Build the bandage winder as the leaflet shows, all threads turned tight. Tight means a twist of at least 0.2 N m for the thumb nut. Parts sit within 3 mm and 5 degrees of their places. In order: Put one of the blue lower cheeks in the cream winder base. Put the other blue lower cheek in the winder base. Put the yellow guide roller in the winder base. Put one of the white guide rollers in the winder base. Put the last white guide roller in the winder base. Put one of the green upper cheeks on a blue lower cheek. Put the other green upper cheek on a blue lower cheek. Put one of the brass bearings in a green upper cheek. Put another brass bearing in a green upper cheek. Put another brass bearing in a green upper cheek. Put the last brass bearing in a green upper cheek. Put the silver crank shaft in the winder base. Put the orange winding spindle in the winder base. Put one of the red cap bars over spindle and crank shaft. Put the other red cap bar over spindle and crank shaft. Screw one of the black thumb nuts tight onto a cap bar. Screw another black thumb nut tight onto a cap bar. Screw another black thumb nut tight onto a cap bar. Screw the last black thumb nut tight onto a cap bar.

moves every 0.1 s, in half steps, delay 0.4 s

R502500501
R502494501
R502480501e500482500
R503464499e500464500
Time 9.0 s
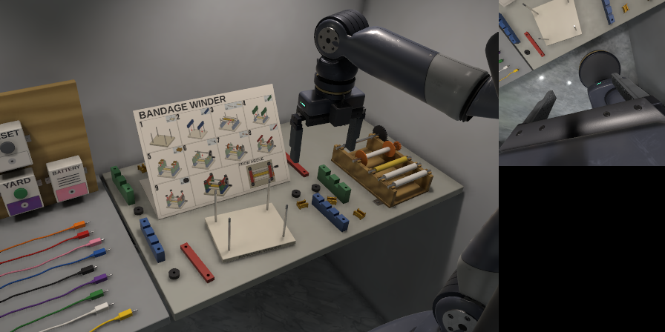C536 R542620429500600501593500538110e603565372

R503452499e500456500
R500450500e500458500
R500454500e500458500
R502458501e500458500
R502460501e500458500
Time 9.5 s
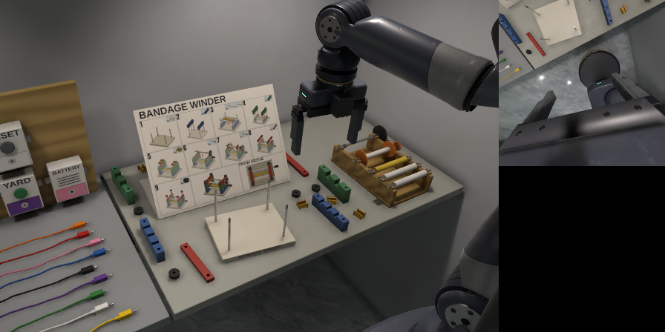C536 R542612429500600501593500538110e603559372

R502472501e500458500
R503488499
hold
hold
hold
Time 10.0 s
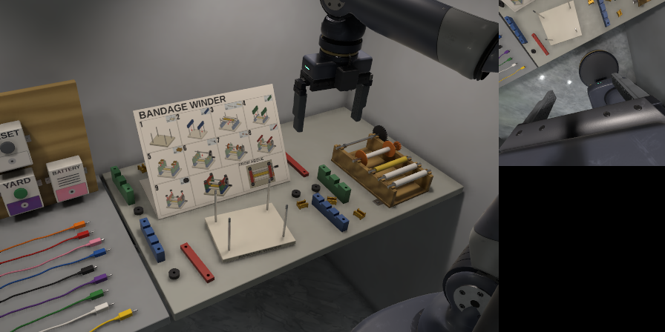C536 R542602429500600501593500538110e603547373

hold
B501501500
B507504502
B517509504
B528515507
B537521510
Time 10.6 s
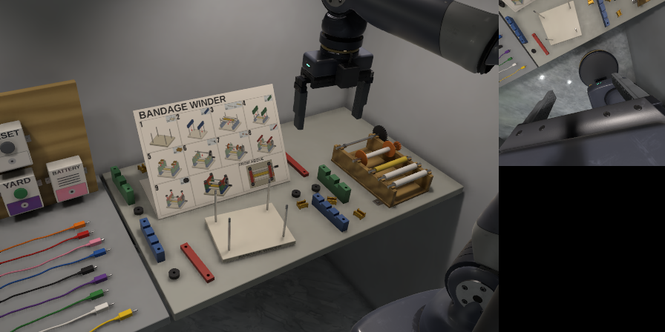C536 R542601429500600501593500538110e603547372

B545526512
B551529513
B554531514
B555531515
B553531514
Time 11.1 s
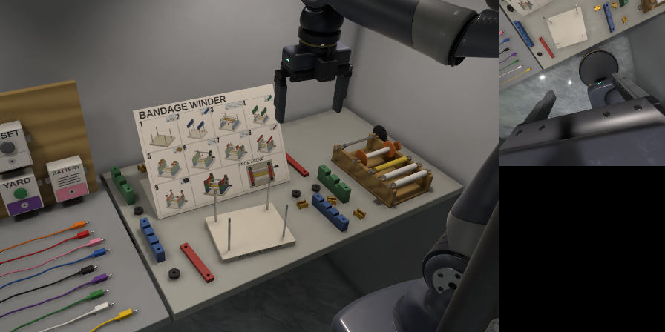C536 R528601437500600501592500540110e588547384

B549528513
B544525511
B536520509
B525514507
B514508504
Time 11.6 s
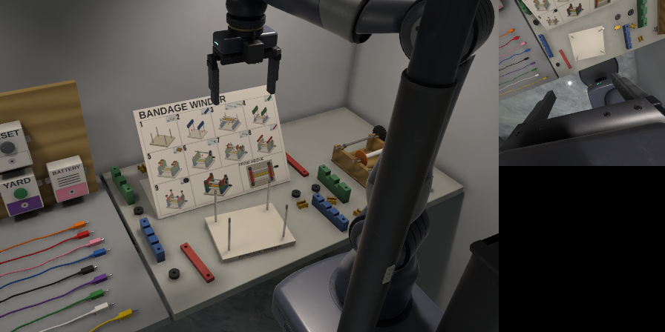C536 R497601453500600501589500545110e560547403

hold
hold
hold
hold
R494512500
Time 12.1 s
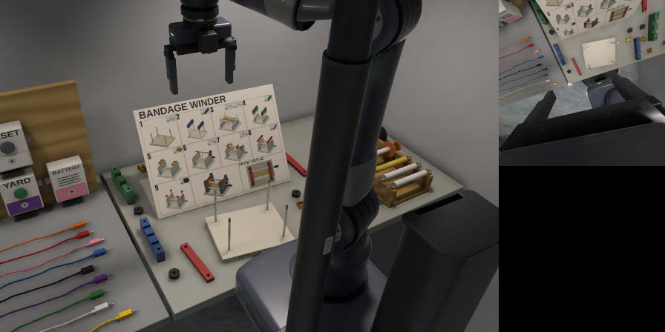C536 R481601460500600501588500547110e549547410

R486530498500500500460
R476558496500500500460
R470580494500500500460
R468594493500498500460
R467598495500498500460
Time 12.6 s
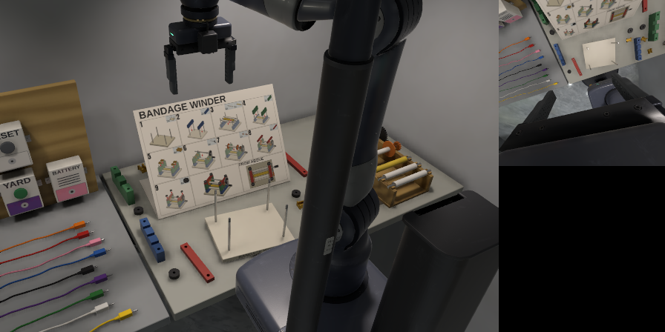C536 R480603460500600501588500547110e548547411

R466600494499500502460
R466602494499500502500
R466600494
R467598495
R467598495500498500500
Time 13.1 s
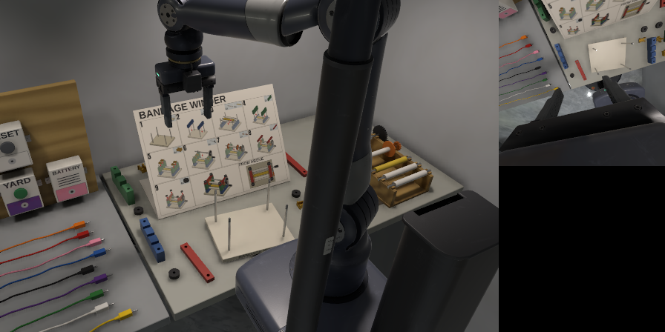C536 R471627459501600501588499548069e539547416

R466602492
R466600494
R468600493
R468600493
R467598495501498503500
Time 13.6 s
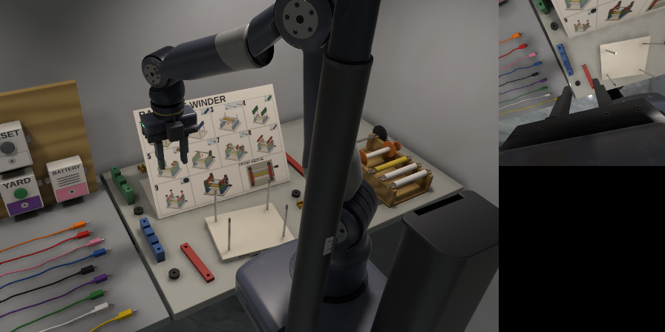C536 R461655457501600500587499549042e522552424

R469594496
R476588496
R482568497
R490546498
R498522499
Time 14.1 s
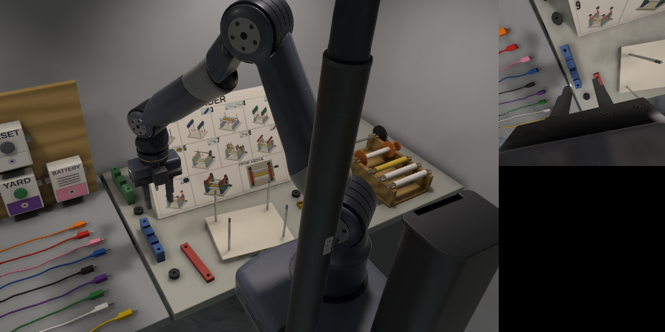C536 R452683455500600500587499550042e501564432

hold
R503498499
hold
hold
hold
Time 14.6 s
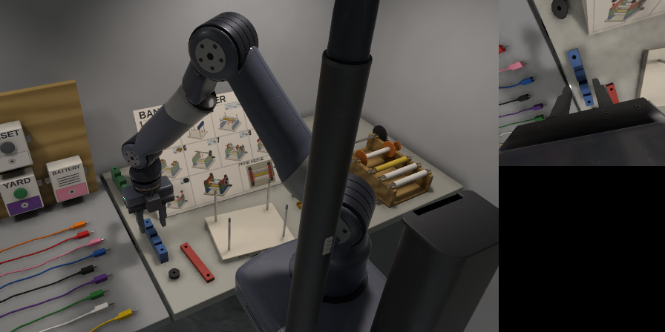C536 R448696455500600500587500550042e493570434

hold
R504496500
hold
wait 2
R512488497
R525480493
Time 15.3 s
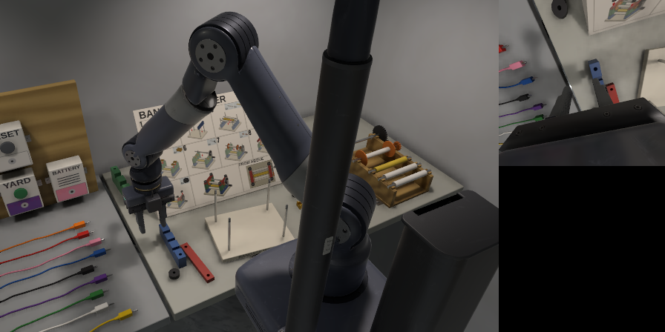C536 R448696455500600500587500550042e494570434

R545482486
R558492481498498499500
R551504482
R533514488
R515512495
hold
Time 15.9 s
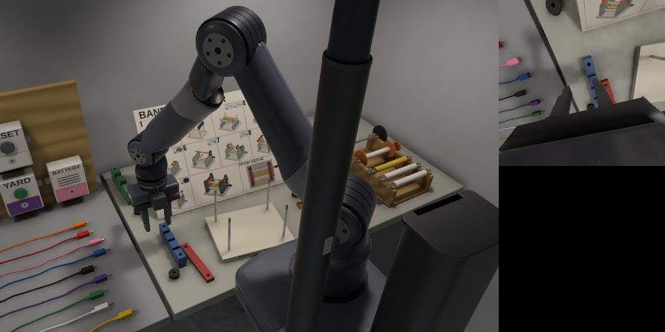C536 R455693453500600500587500550042e499565432

hold
hold
R503514499
R503528499
R503536499
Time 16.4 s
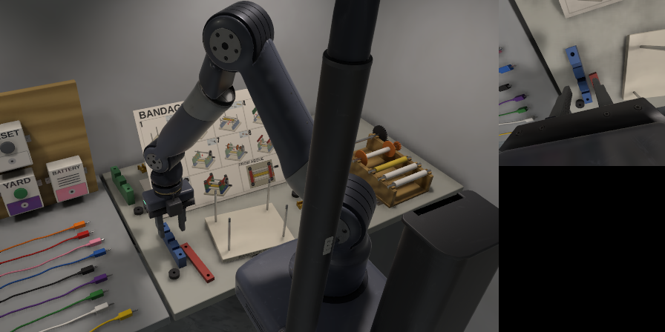C536 R460695451500600500586500550042e500565432

R500538500
R502536501
R502528501
R502516501
hold
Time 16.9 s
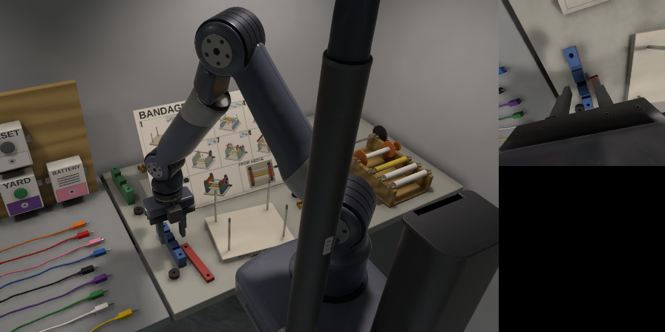C536 R460703450500600500586500550042e495570435

hold
R503498499502500501460
R503498499502500501460
R503498499500502500462
R502498501
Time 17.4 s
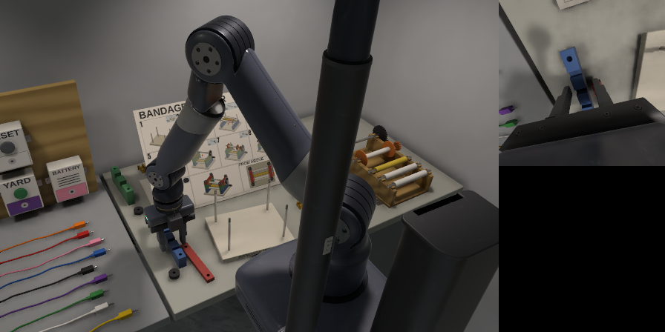C536 R460707451500600500586500550042e492572436

hold
hold
hold
hold
R503482499
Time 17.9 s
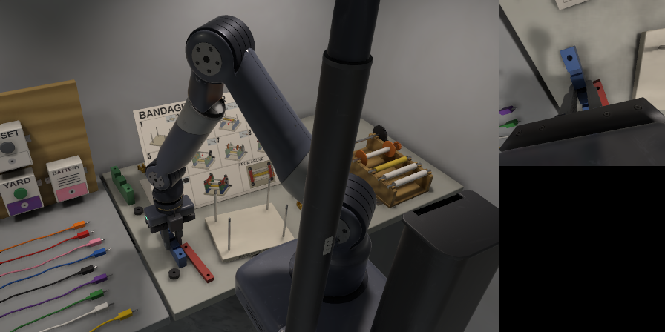C536 R460707451500600500587500550020e492572436

R504462500
R512440503
R521422507
R534412512500504500500
R549414517500506500500
R563424520500506500500
R572432524500508500500
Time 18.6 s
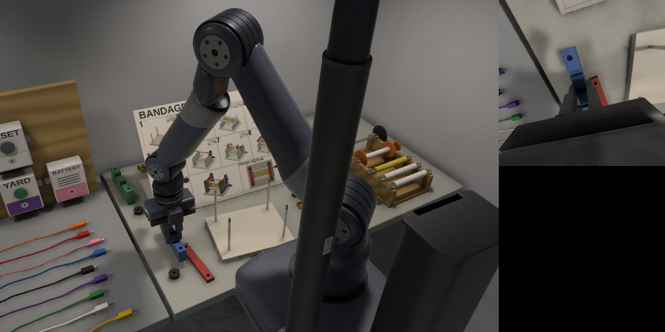C536 R462698451500600500587500550019e501564433

R580440527500508500500
R582450528500508500500
R582462528501508498500
R578474526501508498500
R557498520500506500500
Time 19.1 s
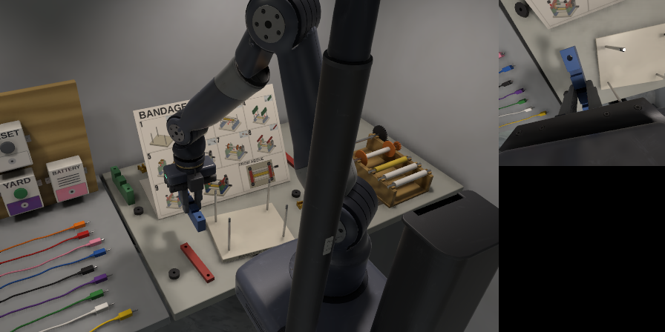C536 R475678456499600500589500545019e519554428

R532516511500504500500
R513514505
hold
R502500501
hold
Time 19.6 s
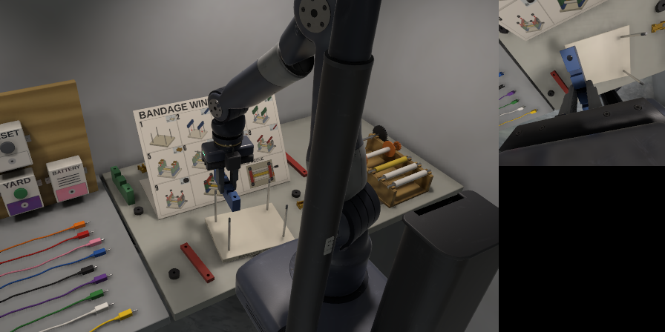C536 R496671463499600500592501538019e535549424

hold
hold
hold
R500500500
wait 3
R492504492
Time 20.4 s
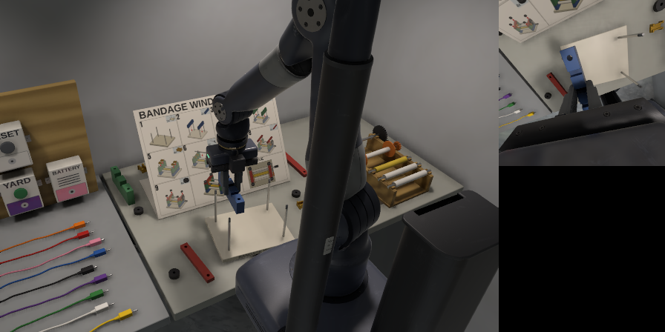C536 R496672463500600500592500538019e534549425

R484508487500502500500
R480510485
R481510488502502501500
R488508493
R495506496
R500508500
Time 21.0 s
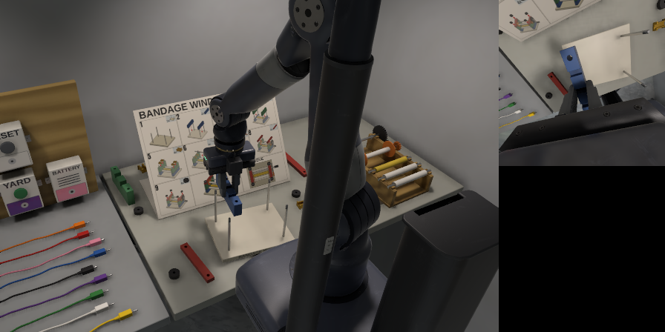C536 R494674461500600500593500537019e532550426

R502508501
R502504501
hold
hold
R503506499
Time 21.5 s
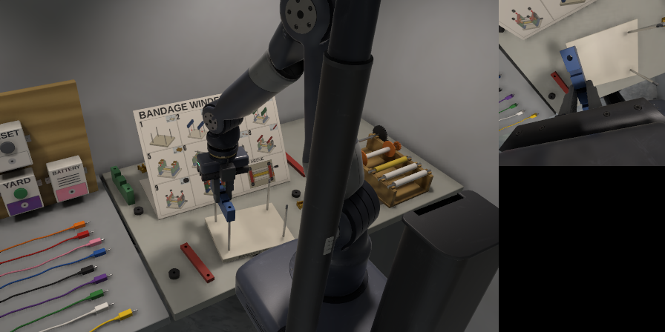C536 R491676460500600501593500537019e530551427

R503512499
R500514500
R500512500
hold
hold
R501506498
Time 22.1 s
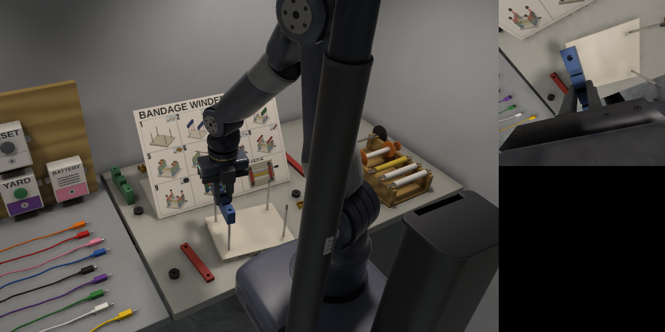C536 R491678460499600501593500537019e528551428

R500504496
R502504496
R503504497
R505504498
R506504500
R506504502
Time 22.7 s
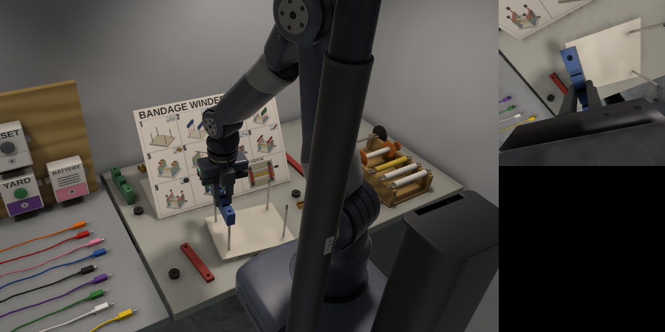C536 R491679460500600501593500537019e528551428

R503504503
R501504503501500498500
R499504502
R498500499
R499498497
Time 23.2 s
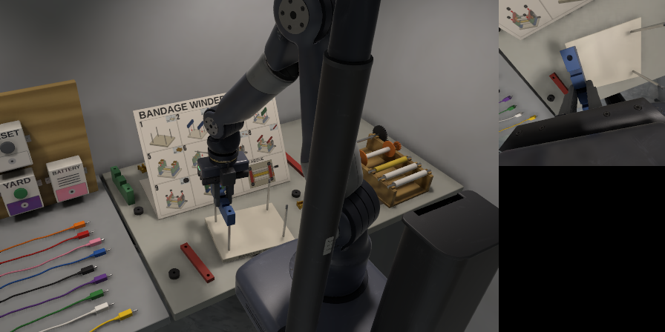C536 R491679460499600501593501537019e528551428

R501500498
R503500497
hold
R503500499
hold
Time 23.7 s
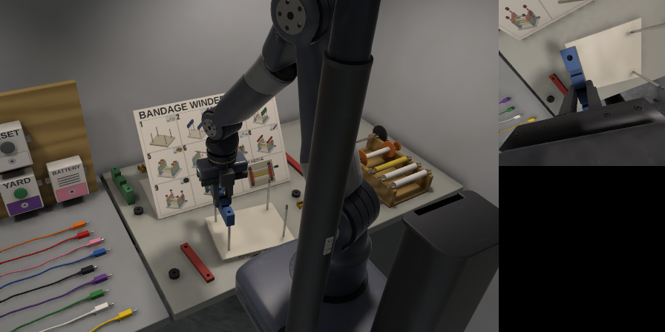C536 R491680460500600501593499537019e527552429

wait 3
R503516499
R503536499
R503556499
R503570499
R503576499
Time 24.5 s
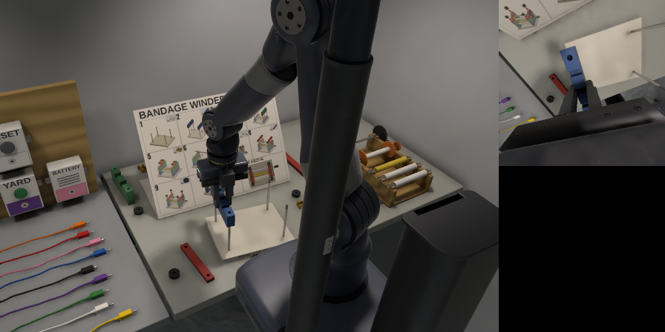C536 R491680460500600501593500537019e526552430

R503568499
R503550499
R503532499
R503514499
hold
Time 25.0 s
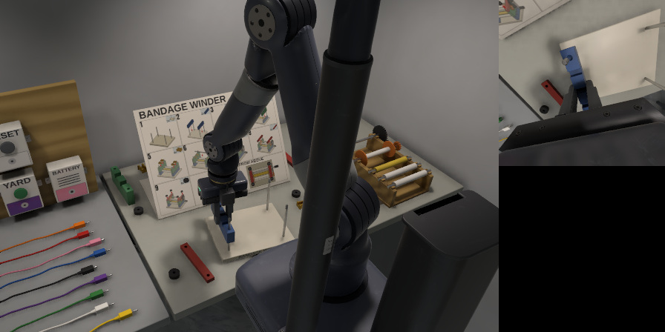C536 R491698460500600501593500537019e512561442

hold
R501502498500500500512
hold
hold
R502498501
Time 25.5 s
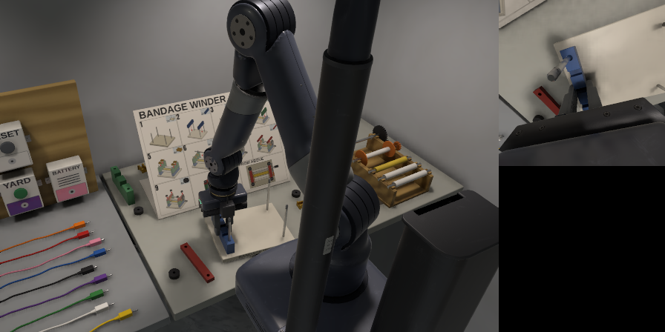C536 R491703460500600501593500537020e509564444

hold
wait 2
R500480500
R504462502
R526446506
R548442516500498500510
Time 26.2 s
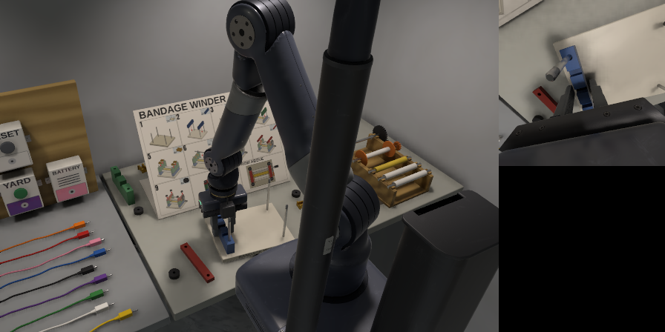C536 R491704460500600501593500537032e509564445

R574458525500494500500
R593480533500494500500
R603494535500494500500
R604500536501494498500
R604504536501494498500
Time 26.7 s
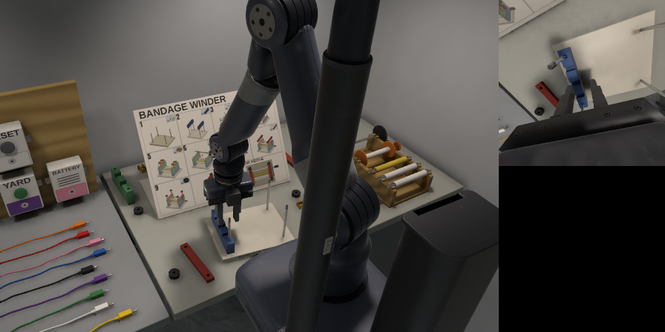C536 R498692462500600501593500538036e523556439

R604506537501494498500
R604506537501494498500
R602504537501494498500
R603504535501494498500
R602506537501494498500
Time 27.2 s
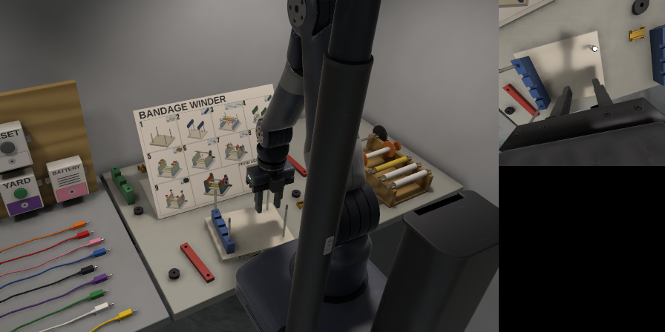C536 R525691472499600501590500543042e538554444

R598510535499494497500
R591514532499494497500
R570518525501494498500
R545518517
R520512509
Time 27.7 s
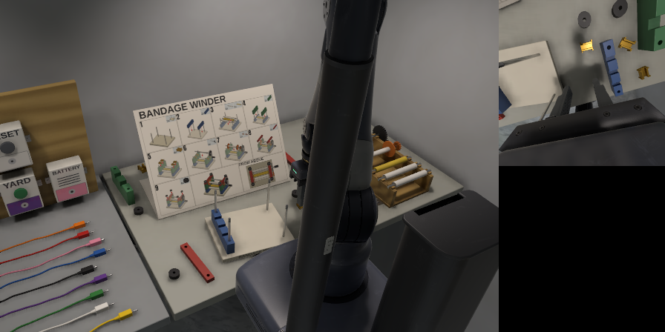C536 R553693482500600501588500548042e553556451

R506504502
hold
hold
hold
hold
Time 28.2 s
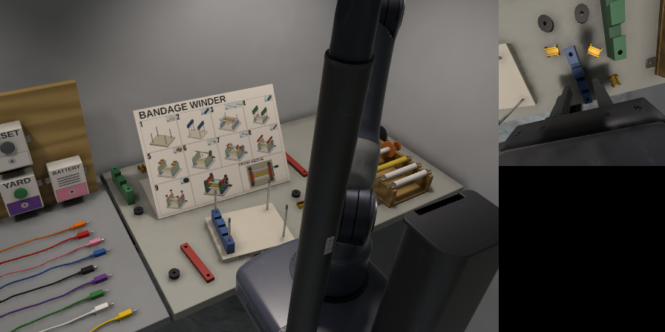C536 R566696486500600501586499551042e559560455

R498512499500498500500
R496526498500496500500
R496536498
R497538497500498500500
R499534497
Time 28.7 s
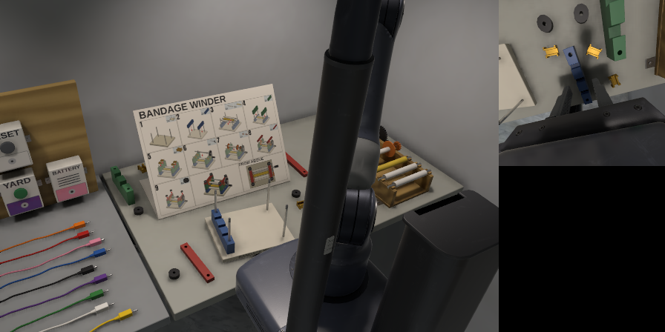C536 R566697486501600501586499551042e559560456

R501528498
R500516500
hold
R501500498
R501500498500500500460
